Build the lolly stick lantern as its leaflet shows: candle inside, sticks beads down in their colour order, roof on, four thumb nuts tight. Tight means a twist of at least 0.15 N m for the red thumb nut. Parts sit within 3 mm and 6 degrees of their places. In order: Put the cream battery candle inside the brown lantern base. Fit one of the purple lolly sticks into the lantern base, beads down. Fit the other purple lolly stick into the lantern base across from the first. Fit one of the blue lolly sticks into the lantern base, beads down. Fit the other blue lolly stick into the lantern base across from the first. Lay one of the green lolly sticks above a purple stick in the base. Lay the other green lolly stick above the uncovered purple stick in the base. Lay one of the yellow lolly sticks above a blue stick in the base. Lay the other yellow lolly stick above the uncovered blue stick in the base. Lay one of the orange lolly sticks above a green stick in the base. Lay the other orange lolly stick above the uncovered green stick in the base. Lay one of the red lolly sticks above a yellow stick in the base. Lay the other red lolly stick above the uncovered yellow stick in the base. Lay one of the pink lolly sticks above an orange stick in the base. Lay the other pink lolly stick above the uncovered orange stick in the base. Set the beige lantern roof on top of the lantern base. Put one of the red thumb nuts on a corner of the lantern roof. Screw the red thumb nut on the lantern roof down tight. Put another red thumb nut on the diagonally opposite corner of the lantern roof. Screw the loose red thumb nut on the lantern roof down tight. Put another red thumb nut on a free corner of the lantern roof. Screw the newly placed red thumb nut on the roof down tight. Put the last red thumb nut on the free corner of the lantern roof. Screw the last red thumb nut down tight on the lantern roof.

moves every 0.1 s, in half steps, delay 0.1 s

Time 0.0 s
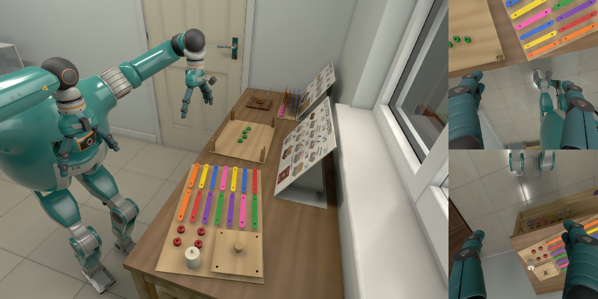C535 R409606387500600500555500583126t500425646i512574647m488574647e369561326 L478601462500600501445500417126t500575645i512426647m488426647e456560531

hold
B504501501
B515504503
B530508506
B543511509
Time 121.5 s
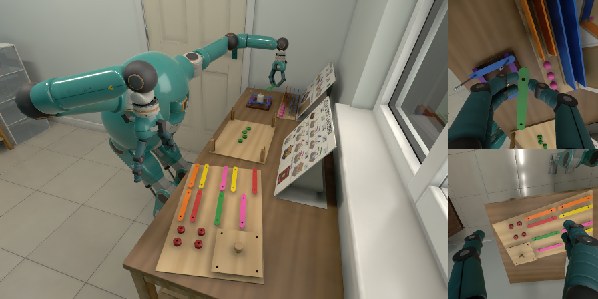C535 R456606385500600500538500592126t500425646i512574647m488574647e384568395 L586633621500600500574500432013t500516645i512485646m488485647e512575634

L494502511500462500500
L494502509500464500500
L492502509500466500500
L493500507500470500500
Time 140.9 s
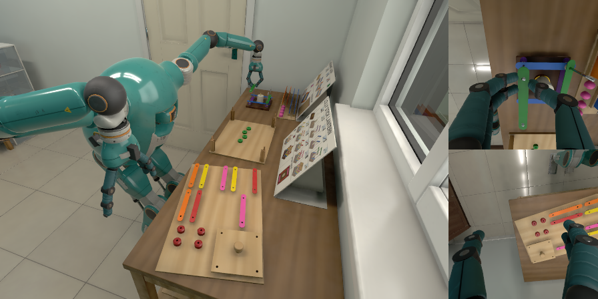C535 R447606358500600500537500593126t500425646i512574647m488574647e376568367 L554640637500600500594500465013t500516645i512485646m488486646e483570617

L500560500
L502544500t500495498i500504499m500505498
L500526500t500498500i500501500m500502500
L500512500t500501500i500499500m500499500
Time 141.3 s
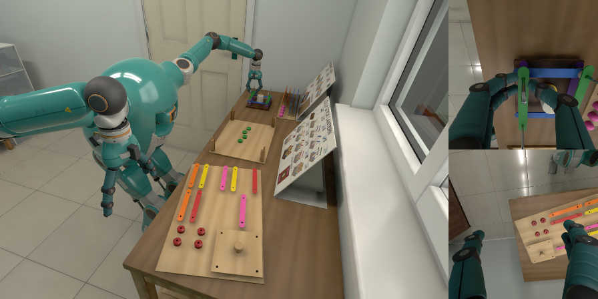C535 R447606358500600500537500593126t500425646i512574647m488574647e376568367 L554653637500600500594500465013t500516645i512485646m488486646e486572616

L500504500t500502500i500498500m500498500
Lt500503500i500497500m500497500
hold
L500500500t500501500i500499500m500497500
Lt500501500i500499500
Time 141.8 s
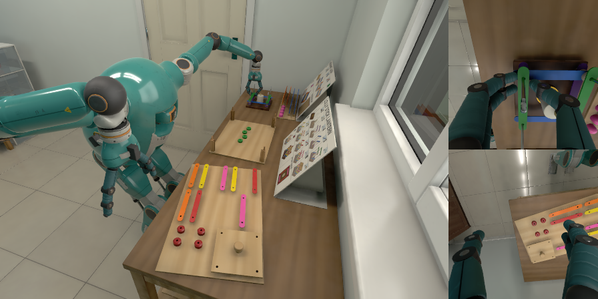C535 R447606358500600500537500593126t500425646i512574647m488574647e376568367 L554655637500600500594500465019t500519645i512482646m488483647e486572616

hold
L500496500
L500480500
L500456500
L498426500
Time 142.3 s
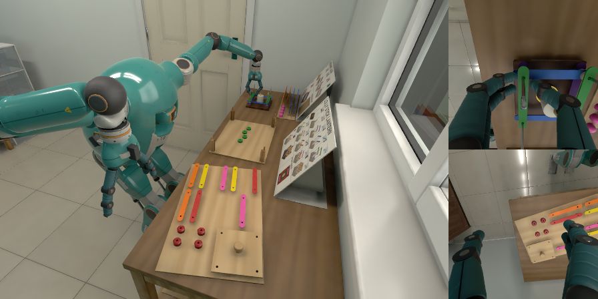C535 R447606358500600500537500593126t500425646i512574647m488574647e376568367 L554653637500600500594500465022t500520645i512481646m488481647e486572616

L497406495
L495410473
L490426447
L485458420500498502500e470492508
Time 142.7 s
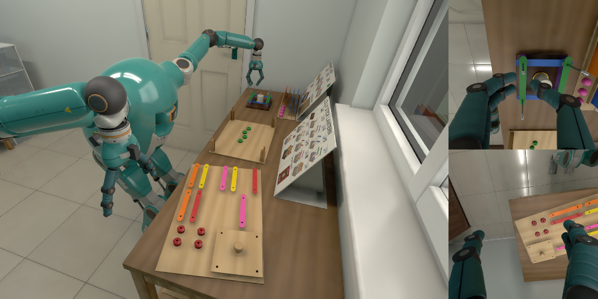C535 R447606358500600500537500593126t500425646i512574647m488574647e376568367 L553635635500600500594500465022t500520645i512481646m488481647e481568617

L480486401500496502500e472498509
L480498392500496500500
L478500394500496500500
L478500392498496502500
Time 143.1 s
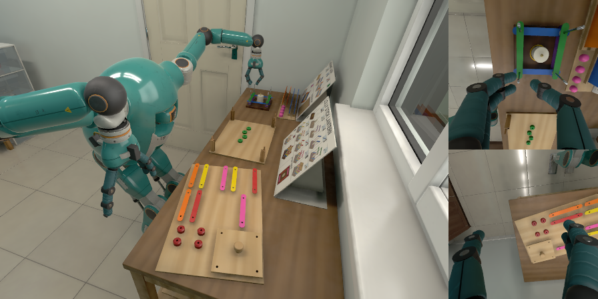C535 R447606358500600500537500593126t500425646i512574647m488574647e376568367 L550629617500600500594500467022t500520645i512481646m488481647e474566619

L480500392498496502500
L480500392498496502500
L480500392498496502500
L480502392498496500500e532514494
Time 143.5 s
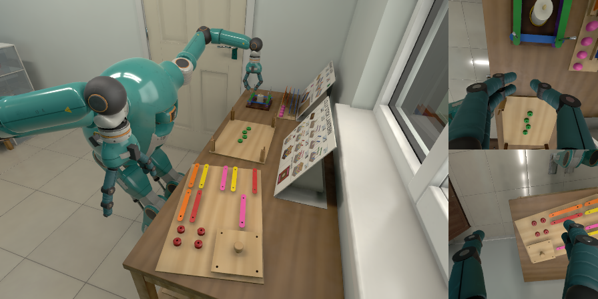C535 R447606358500600500537500593126t500425646i512574647m488574647e376568367 L545629593500600501595500470022t500520645i512481646m488481647e475565618

L480502394500496500500
L480500394500496502500
L480500392498496502500
L480500392498496500500
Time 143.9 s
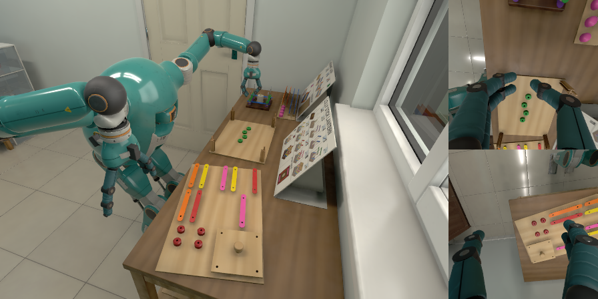C535 R447606358500600500537500593126t500425646i512574647m488574647e376568367 L540629567500600501596500473022t500520645i512481646m488481647e484568616

L480500394500494500500
L480500394
L480500392498496502500
L480500392498496502500
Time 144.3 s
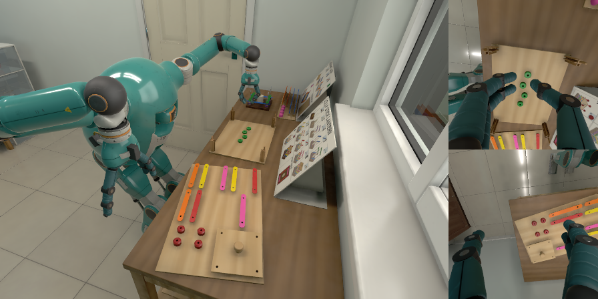C535 R447606358500600500537500593126t500425646i512574647m488574647e376568367 L535629543500600501597500476022t500520645i512481646m488481647e499572608

L478500392500496500500e577518427
L480498392500496500500e570508420
L480498392500496500500e566508409
L480500392498496500500
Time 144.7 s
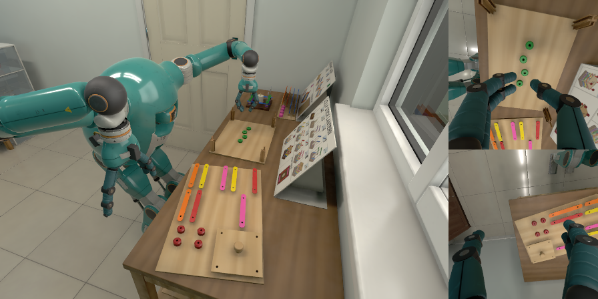C535 R447606358500600500537500593126t500425646i512574647m488574647e376568367 L531629519500600500598500479022t500520645i512481646m488481647e516576592

L480500394498496500500
L478500394500496502500
L478500392500496502500
L480502392498496500500
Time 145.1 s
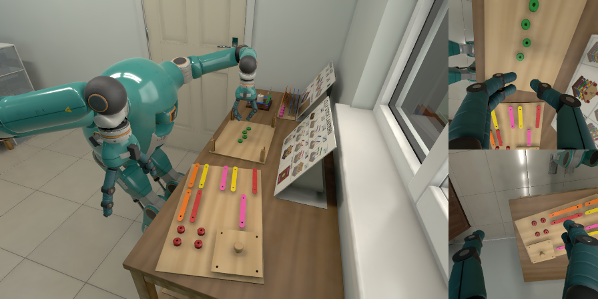C535 R447606358500600500537500593126t500425646i512574647m488574647e376568367 L526629495500600500598500482022t500520645i512481646m488481647e528578569

L480502394498496500500
L479512396498496500500
L481524399498496500500e500506396
L482544405500496500500
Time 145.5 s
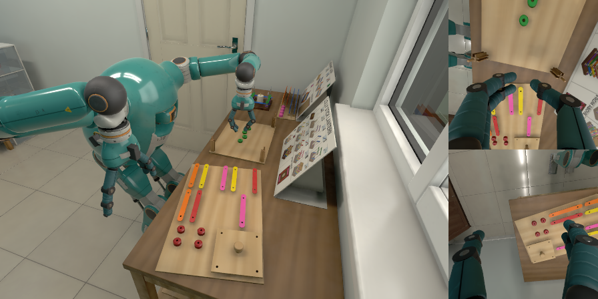C535 R447606358500600500537500593126t500425646i512574647m488574647e376568367 L521630472500600500599500486022t500520645i512481646m488481647e532580545

L484560413
L486576426498498500500
L487580439498496500500
L493568454
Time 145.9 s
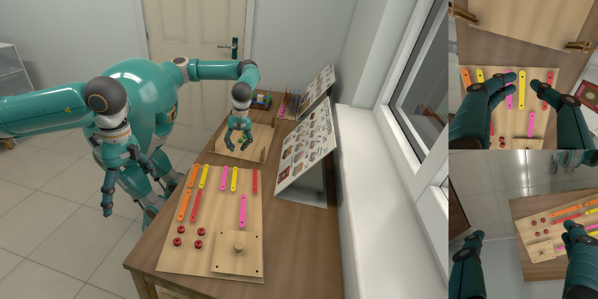C535 R447606358500600500537500593126t500425646i512574647m488574647e376568367 L518641454499600501599501487022t500520645i512481646m488481647e530586526

L495548471
L497524485
hold
hold
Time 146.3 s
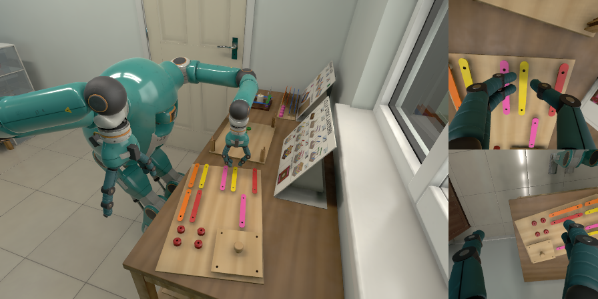C535 R447606358500600500537500593126t500425646i512574647m488574647e376568367 L516654445499600500599501489022t500520645i512481646m488481647e528592519

hold
hold
L502514500
L502530500
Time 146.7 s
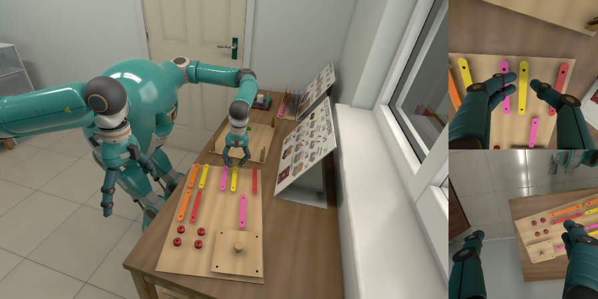C535 R447606358500600500537500593126t500425646i512574647m488574647e376568367 L516654445500600500599500489022t500520645i512481646m488481647e528592519

L500540500500500498500
L500540500t500496500i500504500m500504500
L500528500t500495500m500505500
L500514498i500505500m500505500
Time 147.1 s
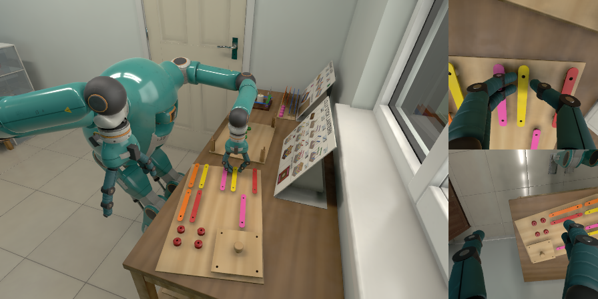C535 R447606358500600500537500593126t500425646i512574647m488574647e376568367 L516662445500600500599500489021t500520645i512482646m488481647e528596519

L500506500t500495500i500505500m500505500
L500504500t500498499i500501499m500502499
Lt500495497i500503498m500504498
Lt500492496i500506497m500506497
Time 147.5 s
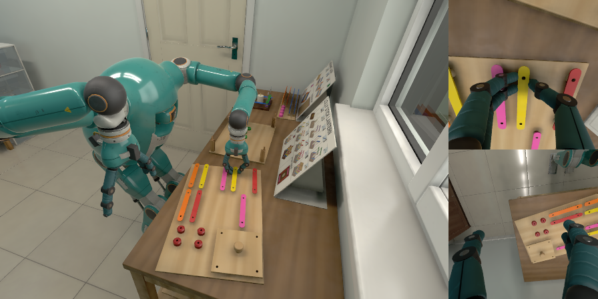C535 R447606358500600500537500593126t500425646i512574647m488574647e376568367 L516663445500600500599500489015t500516646i512484647m488484647e528597518

hold
hold
L500480500
L500456502
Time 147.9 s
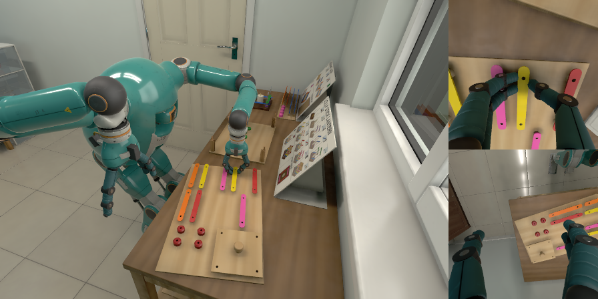C535 R447606358500600500537500593126t500425646i512574647m488574647e376568367 L516663445500600500599500489014t500516645i512485646m488485646e528597518

L501426506500498500500
L503406515500496500500
L507400530500492500500
L509406547500490500500
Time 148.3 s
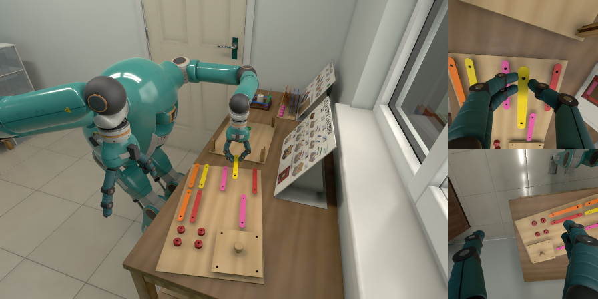C535 R447606358500600500537500593126t500425646i512574647m488574647e376568367 L517646447501600500600499491014t500516645i512485646m488485646e528590521

L513426568500484502500
L518448585500480502500e512466586
L520474598502478500500
L521492604502474500500
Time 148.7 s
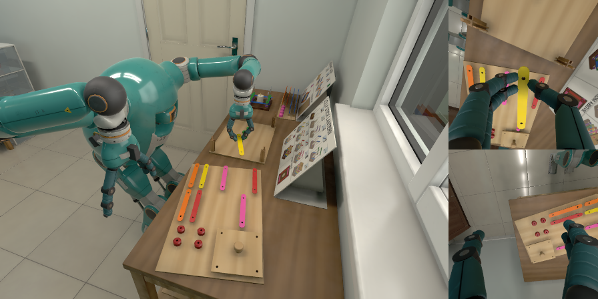C535 R447606358500600500537500593126t500425646i512574647m488574647e376568367 L520631464500600499600500504014t500516645i512485646m488485646e531580535

L521502604500474500500
L522504606500474500500
L522502606502474502500
L522502606502474502500
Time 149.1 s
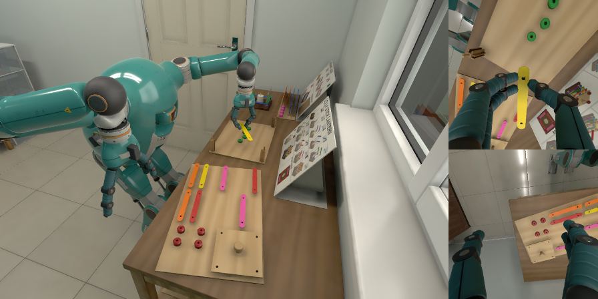C535 R447606358500600500537500593126t500425646i512574647m488574647e376568367 L525631487501600499597500524014t500516645i512485646m488485646e530579559

L521502604502476500500
L523502604502476500500e454484601
L523502604500474500500
L520502606500474500500
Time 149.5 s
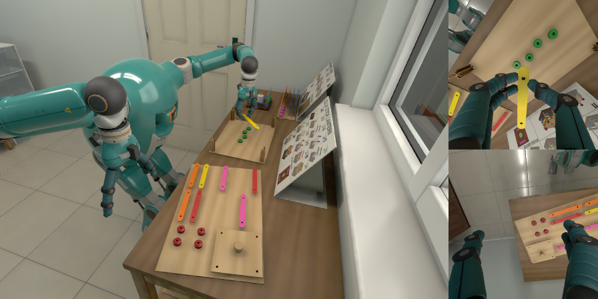C535 R447606358500600500537500593126t500425646i512574647m488574647e376569367 L529632507500600500592500540014t500516645i512485646m488485646e523578582

L520502606502476500500
L523502604502476500500
L523502604500474500500
L522502606500474500500
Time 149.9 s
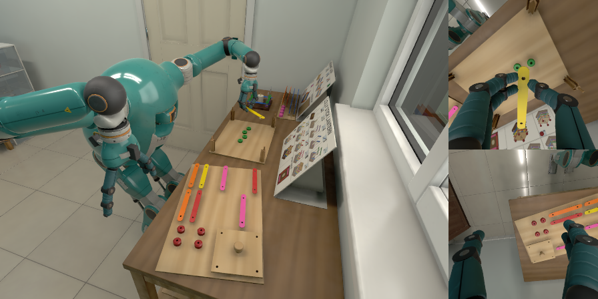C535 R447606358500600500537500593126t500425646i512574647m488574647e376569367 L534632531500600500582500557014t500516645i512485646m488485646e508575601

L522502606500474500500
L523502604500474500500
L521502604502476500500
L521502604502476500500
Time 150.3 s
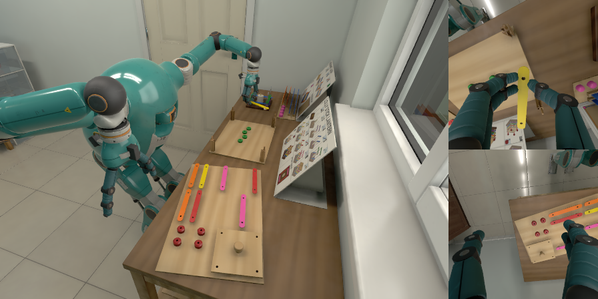C535 R447606358500600500537500593126t500425646i512574647m488574647e376569367 L540633557500600499567500574014t500516645i512485646m488485646e492571612

L523502604500474500500
L523502604500474500500
L520504606502474500500e467496514
L523502604502474498500
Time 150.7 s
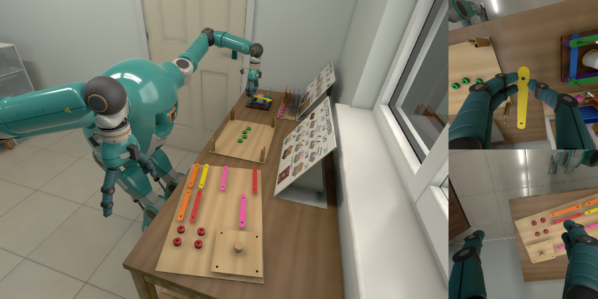C535 R447606358500600500537500593126t500425646i512574647m488574647e376569367 L544633577500600499554501584014t500516645i512485646m488485646e481567617

L523502604500476498500
L520504599500476500500
L516502578500480500500
L510500553502488500500
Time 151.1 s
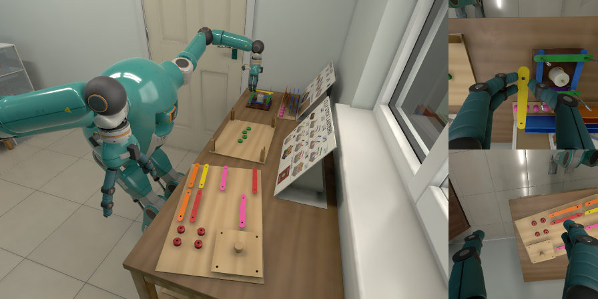C535 R447606358500600500537500593126t500425646i512574647m488574647e376568367 L549634602500600499535501594014t500516645i512485646m488485646e476566618

L505500525502494500500
hold
L500500500
hold
hold
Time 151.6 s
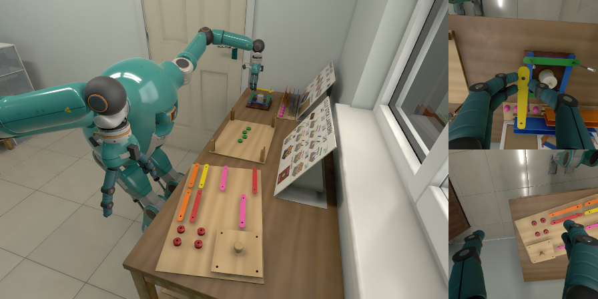C535 R447606358500600500537500593126t500425646i512574647m488574647e376568367 L550634607500600500531500595014t500516645i512485646m488485646e477566618

L498500510
L494502519
L494504523500502498500
L494504523
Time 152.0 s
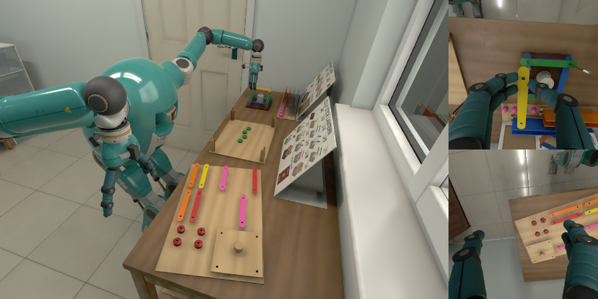C535 R447606358500600500537500593126t500425646i512574647m488574647e376568367 L549634610500600500531500595014t500516645i512485646m488485646e476566618

L495502513
L499504506
L500508502
L500512500
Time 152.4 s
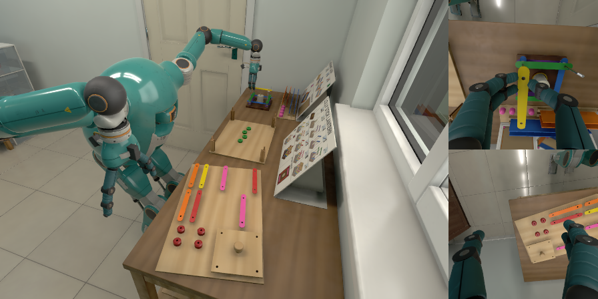C535 R447606358500600500537500593126t500425646i512574647m488574647e376568367 L549635613501600500532500595014t500516645i512485646m488485646e474565619

L500512498
L500512498
L500508500
L500504500
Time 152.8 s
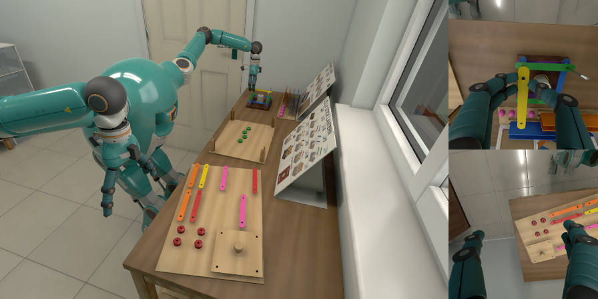C535 R447606358500600500537500593126t500425646i512574647m488574647e376568367 L548638613501600500532500595014t500516645i512485646m488485646e475565619

hold
hold
hold
L500512500
L502526500
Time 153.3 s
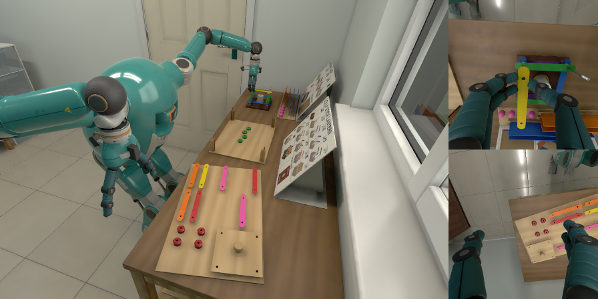C535 R447606358500600500537500593126t500425646i512574647m488574647e376568367 L549638613501600500532500595014t500516645i512485646m488485646e475566619

L502548500
L500564500
L500548500e512512500
L500524500t500494498i500504499m500505498
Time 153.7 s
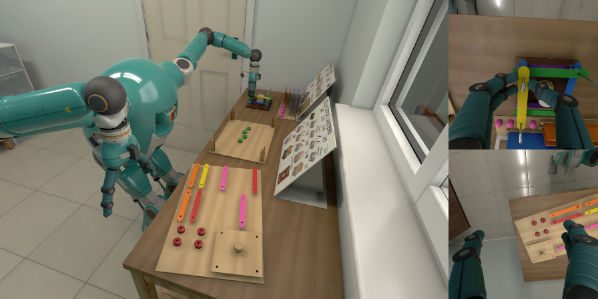C535 R447606358500600500537500593126t500425646i512574647m488574647e376568367 L548649613500600500532500595014t500516645i512485646m488485646e477566618

L500510500t500498500i500501500m500502500
L500508500t500501500i500499500m500499500
L502506500t500502500i500498500m500498500
Lt500502500i500498500m500498500
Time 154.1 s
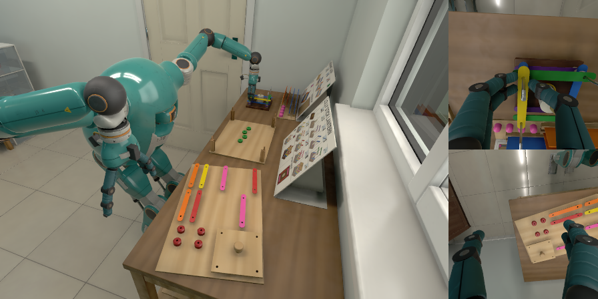C535 R447606358500600500537500593126t500425646i512574647m488574647e376568367 L549652613501600500532500595015t500517645i512484646m488484647e478568618

hold
Lt500501500m500499500
Lt500502500i500499500m500498500
hold
L498496500i500499500
L498480500i500499500
L500456500
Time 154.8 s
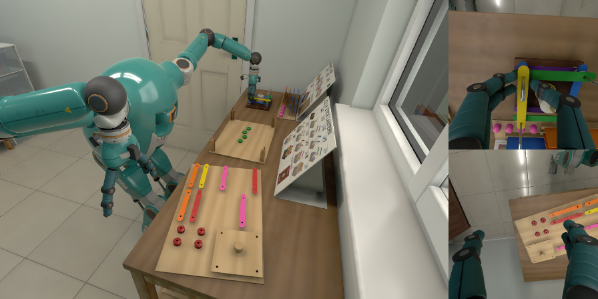C535 R447606358500600500537500593126t500425646i512574647m488574647e376568367 L549652613501600500532500595021t500520645i512482646m488481647e478568618

L499428496
L497414485500504502500
L495432454500510502500
L490464423500516500500e500504502
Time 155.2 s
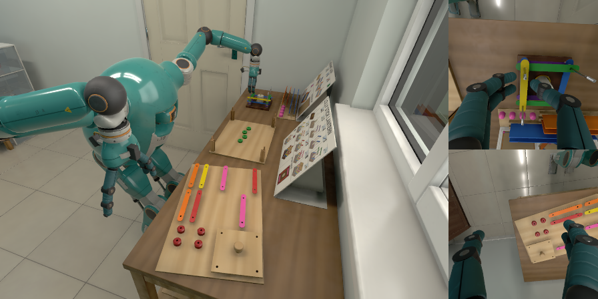C535 R447606358500600500537500593126t500425646i512574647m488574647e376568367 L548640612501600500532500595022t500520645i512481646m488481647e475566618

L488486404500520500500
L488496394500524500500
L486500391500524500500
L486500391500524500500
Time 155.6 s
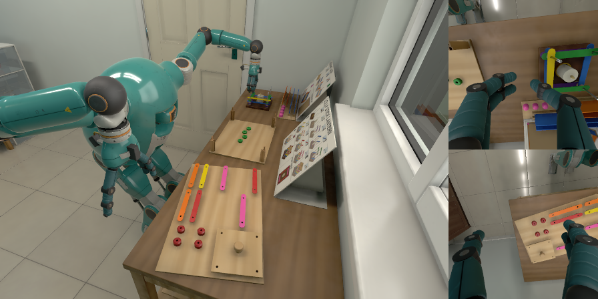C535 R447606358500600500537500593126t500425646i512574647m488574647e376568367 L546632591501600500547499588022t500520645i512481646m488481647e476566618

L484500391500524502500
L480500390500524502500
L478500392498524500500
L474500393498524500500
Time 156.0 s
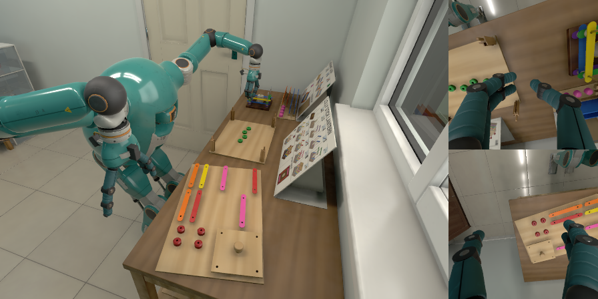C535 R447606358500600500537500593126t500425646i512574647m488574647e376568367 L543632570500600501560499580022t500520645i512481646m488481647e485568615

L471500395500524502500
L469500394500524502500
L467502396500524500500e568516454
L465502398498526500500
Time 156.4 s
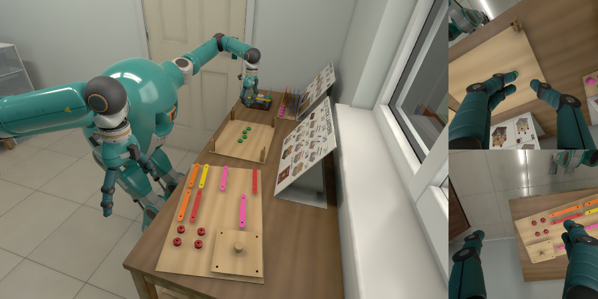C535 R447606358500600500537500593126t500425646i512574647m488574647e376568367 L536632544500600501575499566022t500520645i512481646m488481647e499572608

L463500397498526500500
L461500397500524502500
L460500399500524502500
L458500398500524500500e560506408
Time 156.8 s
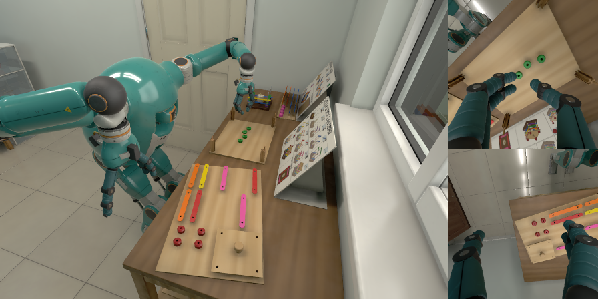C535 R447606358500600500537500593126t500425646i512574647m488574647e376568367 L528633521501600500587499550022t500520645i512481646m488481647e514576594

L454500400500524500500
L452500401500524500500
L451500403498524500500
L449500405498524502500
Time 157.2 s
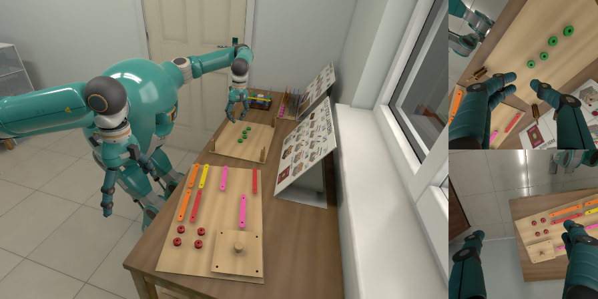C535 R447606358500600500537500593126t500425646i512574647m488574647e376568367 L519632501501600501594499535022t500520645i512481646m488481647e527578572

L445500404500524502500
L445502406500524500500
L445506406498524500500
L446516410498524500500e494502395
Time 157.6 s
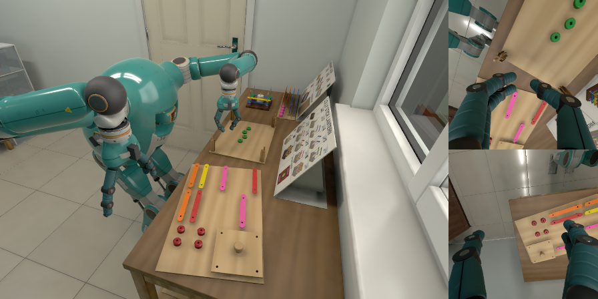C535 R447606358500600500537500593126t500425646i512574647m488574647e376568367 L506633478500600501599500515022t500520645i512481646m488481647e532580547

L448538419500522500500
L451560427498518500500
L452572434498518502500
L456572441498516500500
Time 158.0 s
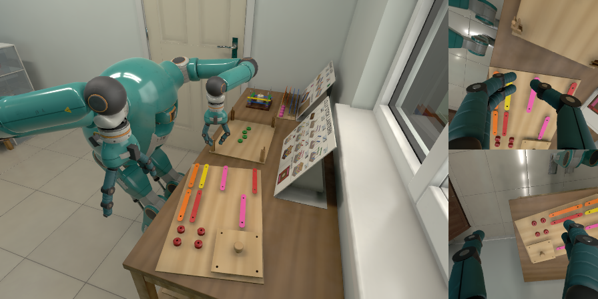C535 R447606358500600500537500593126t500425646i512574647m488574647e376568367 L494641459501600501600499499022t500520645i512481646m488481647e529583525

L466558455500512500500
L476540467498508500500
L489520484498504500500
hold
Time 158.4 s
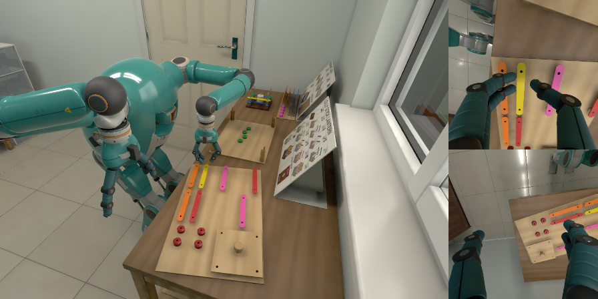C535 R447606358500600500537500593126t500425646i512574647m488574647e376568367 L486653449501600500599500489022t500520645i512481646m488481647e525591512

L500500500
hold
hold
L500514502
L500528502
